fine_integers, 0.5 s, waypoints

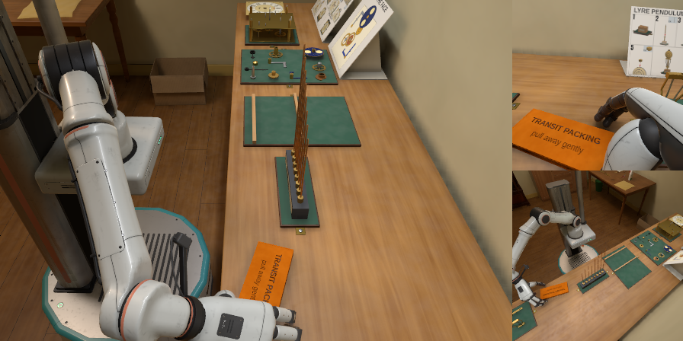R 499 -490 18, 13 48 -87, 97 -26 0, 112, tips 21 0 176, 34 133 178, 9 133 178, -14 57 93, -31 56 84. Base. Camera 497 -870 743, 0 74 -67, 100 1 1
49862,-49037,1766,-21885,-16836,-5837,11189,2102,-9,17627,3389,13287,17801,891,13333,17792,-1391,5717,9350,-3062,5579,8448,0,0,0

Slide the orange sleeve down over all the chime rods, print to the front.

49887,-49009,1904,-21880,-16828,-5828,9182,2119,1204,17627,3385,12344,17798,886,12401,17792,-1393,5715,9331,-3044,5580,8432,11,-14,0
